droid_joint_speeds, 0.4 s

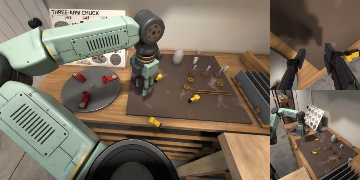R joints -61 111 70 128 61 92 -18, 559 -57 954, 0 1 -100, -81 -59 0, 42. Torso joints 613. Camera 232 -4 1337, 63 -4 -78, -6 -100 0

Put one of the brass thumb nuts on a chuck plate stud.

[0.78, 0.01, 0.17, -0.29, 0.10, 0.01, -1.27, 0.65, 0.002]
